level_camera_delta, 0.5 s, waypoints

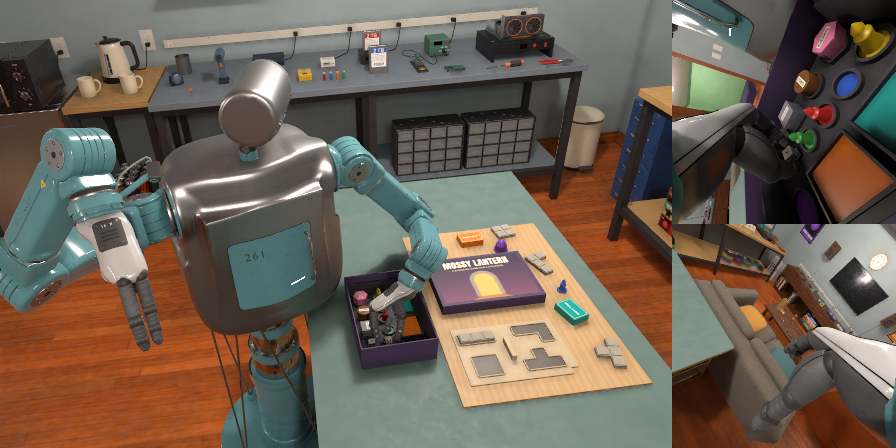R -289 483 537, 0 100 0, 44 0 -90, 96, tips 15 -12 123, 21 106 124, 4 106 125. L 68 936 906, 3 91 -40, 99 2 12, 13, tips 15 -27 124, 16 -66 125, 6 -43 73. Base. Camera 958, -3 56 83, 100 6 0

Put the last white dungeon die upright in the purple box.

L500406501500500500499t500500500i500501500m500500501 B500500500
